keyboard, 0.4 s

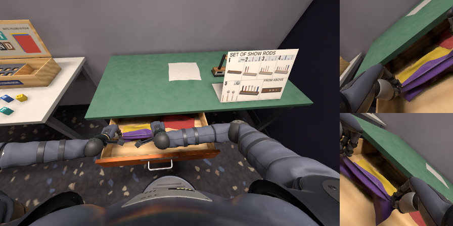R -89 629 305, -7 99 14, -28 -15 95, 0, tips 14 37 125, 22 48 125, 5 48 126, -13 47 122, -27 49 109. L -300 629 289, 2 99 16, 8 15 -99, 0, tips 15 -36 126, 21 -49 125, 4 -49 126, -13 -47 121, -27 -49 110. Base. Head -3 54. Camera 1379, 0 81 58, 100 0 0

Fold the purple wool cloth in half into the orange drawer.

R> d1 f8 s9 k1 e1 L> d1 f8 s8 k2 l1
